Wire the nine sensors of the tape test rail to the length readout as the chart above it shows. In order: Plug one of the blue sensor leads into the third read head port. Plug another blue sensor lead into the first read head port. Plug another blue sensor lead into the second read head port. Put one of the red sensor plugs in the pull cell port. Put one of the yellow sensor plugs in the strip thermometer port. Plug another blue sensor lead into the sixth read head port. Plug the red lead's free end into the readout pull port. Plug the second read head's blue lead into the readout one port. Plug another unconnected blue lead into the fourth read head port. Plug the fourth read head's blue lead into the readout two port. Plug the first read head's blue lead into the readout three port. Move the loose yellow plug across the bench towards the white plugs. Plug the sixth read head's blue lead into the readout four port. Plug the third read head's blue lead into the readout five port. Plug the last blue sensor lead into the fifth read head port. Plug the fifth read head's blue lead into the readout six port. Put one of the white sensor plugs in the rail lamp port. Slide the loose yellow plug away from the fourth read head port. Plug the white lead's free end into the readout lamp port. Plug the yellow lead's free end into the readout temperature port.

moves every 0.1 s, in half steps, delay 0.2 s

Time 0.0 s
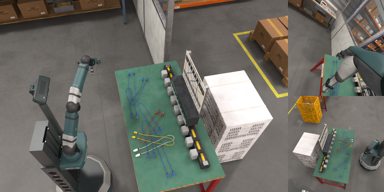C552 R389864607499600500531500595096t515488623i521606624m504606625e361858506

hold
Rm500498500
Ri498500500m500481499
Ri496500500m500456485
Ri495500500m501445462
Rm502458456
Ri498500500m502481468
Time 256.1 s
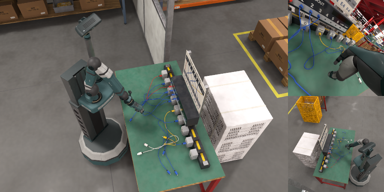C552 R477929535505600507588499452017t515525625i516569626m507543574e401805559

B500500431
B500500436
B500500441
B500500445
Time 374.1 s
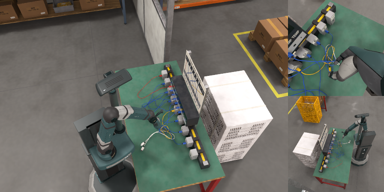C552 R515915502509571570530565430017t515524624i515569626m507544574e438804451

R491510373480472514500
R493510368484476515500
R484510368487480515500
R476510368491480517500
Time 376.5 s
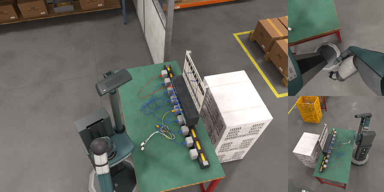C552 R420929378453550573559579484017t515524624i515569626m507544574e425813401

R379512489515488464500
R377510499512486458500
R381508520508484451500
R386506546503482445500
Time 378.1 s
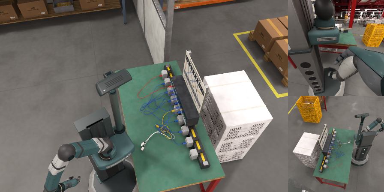C552 R364932402498577564600500504017t515524624i515569626m507544574e378825402

hold
B500500503
B500500509
B500500517
B500500523
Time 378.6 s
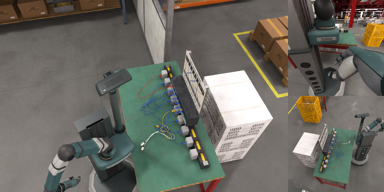C552 R365932401496576564600500505017t515524624i515569626m507544574e379825402

B500500529
B500500535
B500500542
B500500548
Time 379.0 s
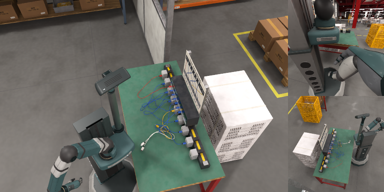C552 R370932397491576564599500514017t515524624i515569626m507544574e383825399

B500500553
B500500559
B500500563
B500500568
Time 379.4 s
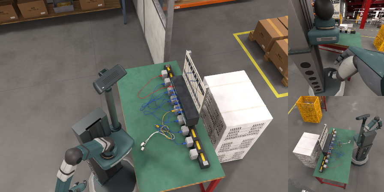C552 R379932391482576562596500528017t515524624i515569626m507544574e392825395

B500500571
B500500575
R501500499 B500500579
B500500582
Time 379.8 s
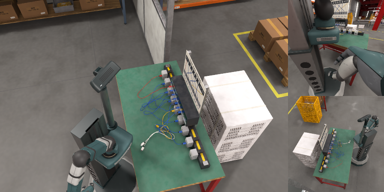C552 R392932386470576557588500547017t515524624i515569626m507544574e404825392

B500500584
B500500586
B500500588
B500500587
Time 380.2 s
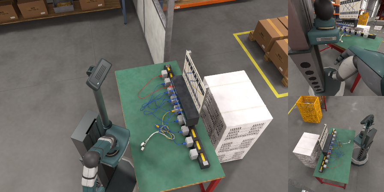C552 R410932383456576548574500567017t515524624i515569626m507544574e420825392

B500500588
B500500587
B500500587
B500500586
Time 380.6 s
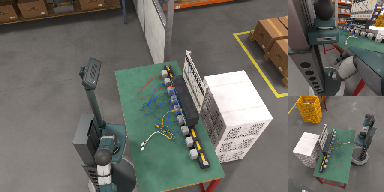C552 R430932385445576533552500586017t515524624i515569626m507544574e436825396

B500500584
B500500581
B500500579
B500500576
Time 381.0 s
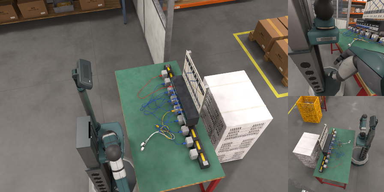C552 R445932390439576521532500595017t515524624i515569626m507544574e450825403

B500500572
B500500568
B500500562
B500500558
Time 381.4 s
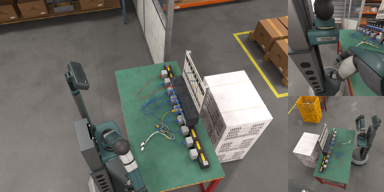C552 R458932398436576507511500599017t515524624i515569626m507544574e460825412

B500500552
R499500499 B500500546
B500500541
B500500535
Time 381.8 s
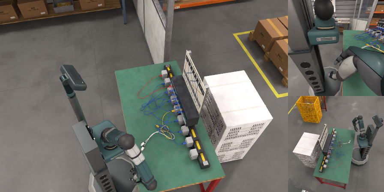C552 R467932407436576496494500600017t515524624i515569626m507544574e466825420

B500500528
B500500522
B500500515
R499500499 B500500509
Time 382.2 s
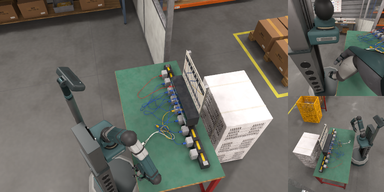C552 R470932411436576491486500599017t515524624i515569626m507544574e468825424

B497500503
B485500500
B469500499
B455500500
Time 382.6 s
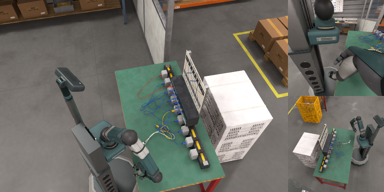C552 R469932411436576490486500599017t515524624i515569626m507544574e467825424

B449500500
B449500500
B456500500
B469500500
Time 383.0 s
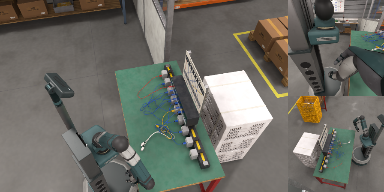C552 R451932396436577491486500599017t515524624i515569626m507544574e451825411

B486500501
B497500505
B501500512
B501500521
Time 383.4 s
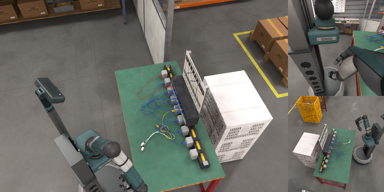C552 R447932393436576490485500599017t515524624i515569626m507544574e445825406

B500500530
R500500503 B500500539
B500500547
B500500554
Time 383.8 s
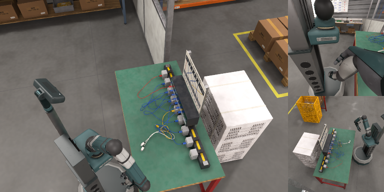C552 R450932398437576485477500597017t515524624i515569626m507544574e447825411

B500500561
B500500567
R501500501 B500500572
B500500577
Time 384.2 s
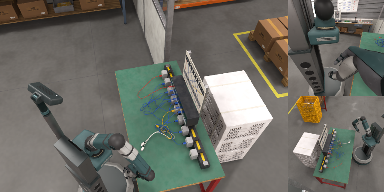C552 R456932409441576475461500592017t515524624i515569626m507544574e451825422

B500500580
B500500583
B500500585
B500500585
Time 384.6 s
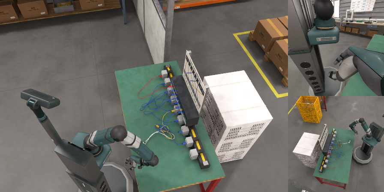C552 R460932425448576461440500580017t515524624i515569626m507544574e452825436

B500500584
B500500584
B500500582
B500500578
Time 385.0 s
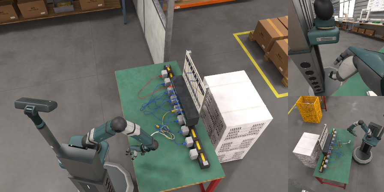C552 R461932443459576450422500563017t515524624i515569626m507544574e450825452

B500500574
B500500569
B500500563
B500500557
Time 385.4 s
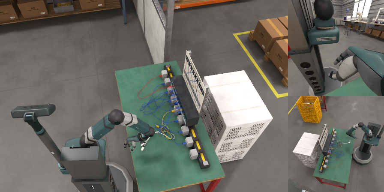C552 R457932460473576441409500542017t515524624i515569626m507544574e445825465

B500500549
B500500541
B500500533
R501500499 B500500526
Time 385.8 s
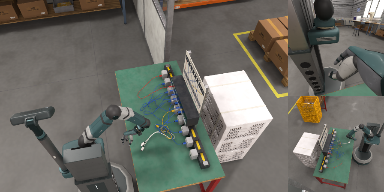C552 R453932468480576439405500531017t515524624i515569626m507544574e440825473

B500500516
B500500507
hold
hold
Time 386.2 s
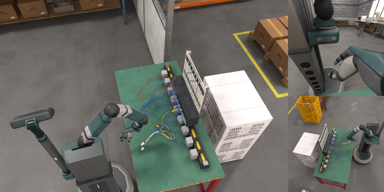C552 R451932472484576438403500526017t515524624i515569626m507544574e438825475

R524504508500502500500
R552508514500504500500
R579514521500504500500
R594518526500506500500
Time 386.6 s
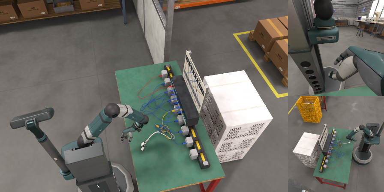C552 R459933474482576438404500527017t515524624i515569626m507544574e441828476

R603518529
R607520530500504500500
R604528530497504500500
R594538529
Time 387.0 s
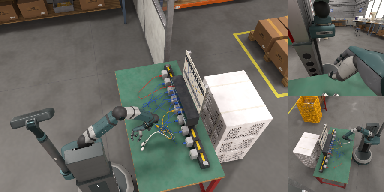C552 R480937480479576438405499531017t515524624i515569626m507544574e452843478

R563550523499502499500
R531558515
R508550509
R501536504
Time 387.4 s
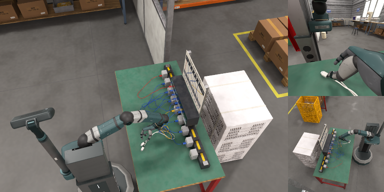C552 R492948483478575438405500533017t515524624i515569626m507544574e461862480

R500520503
R501510501
R500504500
hold
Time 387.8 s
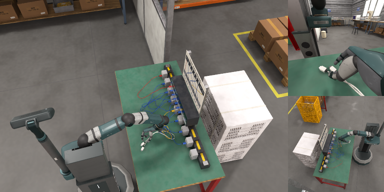C552 R492952484479575438405500532017t515524624i515569626m507544574e462866481

hold
hold
R489506483500502500500
R480512464500506500500
R474518453500510500500
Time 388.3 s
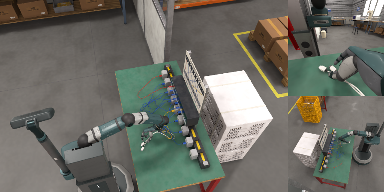C552 R491952483479576438406500533017t515524624i515569626m507544574e462865481

R476522451500510500500
R481526466500506500500
R490528481500504500500
R497526494
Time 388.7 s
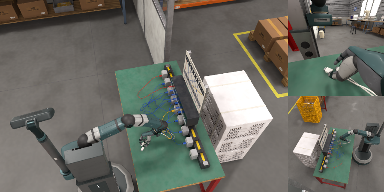C552 R487956474475576440408500538017t515524624i515569626m507544574e463862475

R500520500
R500512500
R500506500
R500504500
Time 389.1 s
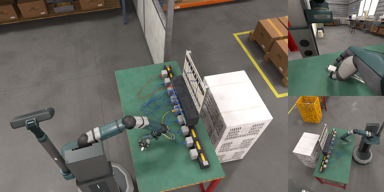C552 R486961473474575440408500539017t515524624i515569626m507544574e464865475

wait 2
Rt500505500i500495500
hold
Rt499505500i500494500
Rt499504500i500493499
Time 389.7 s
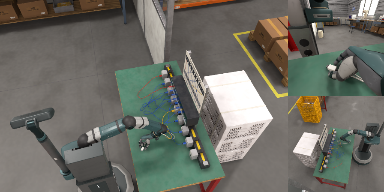C552 R486961473474575440408500539013t516527624i516567626m507544574e464865475

Rt499504500i500493499
Ri500494500
Rt499500500i499500500
Rt499507498i501493498m500500499
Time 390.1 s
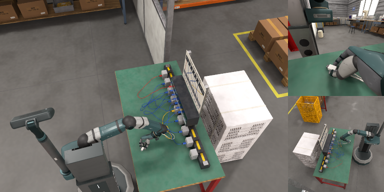C552 R486961473474575440408500539007t516530625i516561626m507544574e464865475

Rt500515495i502486495m500500497
Rt501521492i503481492
Rt501520493m500500497
Rt501520493i503480492m500500497
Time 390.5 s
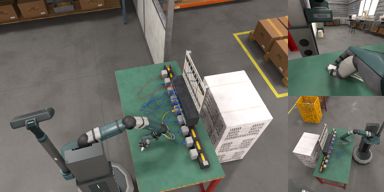C552 R486962473474575440408500539004t516533624i516560625m507544572e464865475

Rm500500497
Rm500500497
hold
R500486500m500500497
R500458500
R503428500496506493500t501516495i503483494m500500497
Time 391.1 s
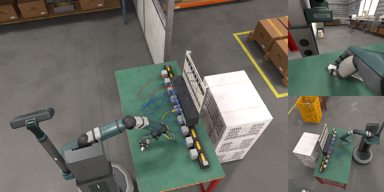C552 R486961473474575440408500539004t516532624i516560625m507544568e464864475

R507406499486516483500t501510497i502489496m500500497
R514410497478528471500t501509498i502490497
R518438496471538461500t501511497i502488496m500501498
R521468496470546457500t501514496i502486495
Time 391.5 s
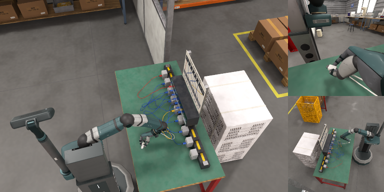C552 R487946473476574437412511546005t516532624i516560625m507544564e458850473

R524482496473550457500t502516495i503484494
R526488495475552457500t502518494i503482493
R526490495478554457500t502516495i503484494
R524492493481556460500t502518494i503482493
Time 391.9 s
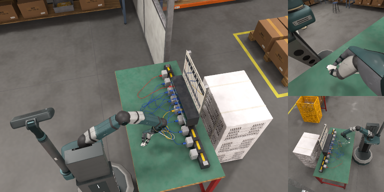C552 R492938472475567430445550567005t516532624i516560625m507545563e454840469

R524494493484558460500t502520493i503481492
R524494493487560460500
R524492491491560462500
R524492491494562465500
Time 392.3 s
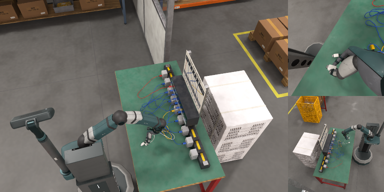C552 R497937471467567434487566574005t516532624i516559625m507545563e449833466

R523494492496562465500
R523494492499562465500
R521494491502564465500
R521494491506564466500
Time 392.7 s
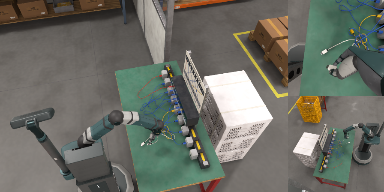C552 R502936470458576451543565563005t516532624i516559625m507545563e444826461

R520494489508562468500
R520494489511562468500
R520494489515562466500
R519494490518562466500
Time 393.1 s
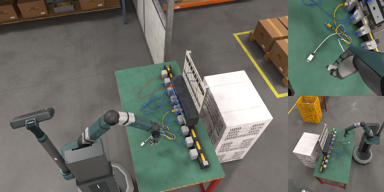C552 R506935469459587472577549541005t516532624i516559625m507545563e437820458

R516494490520560466500
R517494489523560467500
R516496488528558468500
R517496489532556467500
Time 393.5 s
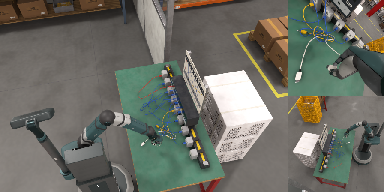C552 R511935468478597504598522501005t516532624i516559625m507545563e432816455

R514498489535556467500
R514498489537552467500
R516498488539550465500t503518494i503483494
R514498489539544468500t503520493i503481492
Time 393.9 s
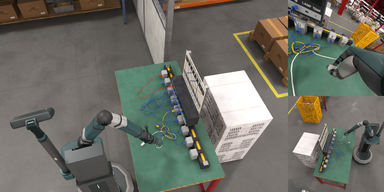C552 R516934467508594532594504465005t516532624i516559625m507545563e430814453

R511498492536536474500
R509498495527526479500
R506500494519516485500t502514496i502487496
R504500496513510490500t501508498i501492498
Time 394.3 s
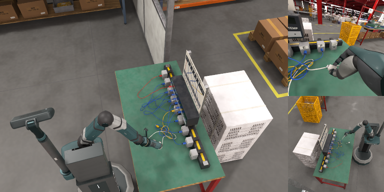C552 R519933466533581548582500443005t516532624i516559625m507545563e432816453

R501502499507506496500
R501500499503502497500
hold
R500500500
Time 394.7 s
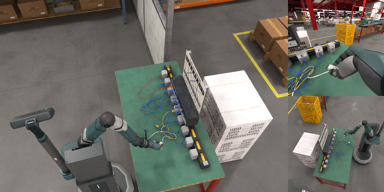C552 R520933466541575552578500438006t516532624i515560626m507545563e434817452

hold
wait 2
B502500498
B509500491
R500500500 B519500480
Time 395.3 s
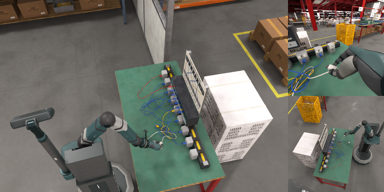C552 R520932466542574552578500438006t516532624i515560626m507545563e434817453

R500500500 B529499469
B539499459
B548498450
R499500501500500500500 B555497443
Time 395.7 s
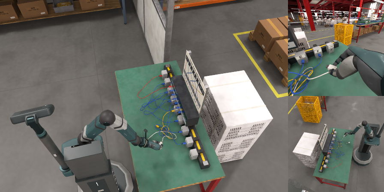C552 R520932466545574549574500433006t516532624i515560626m507545563e433817460

R500500500 B561496436
B565496432
B568496429
B570495427
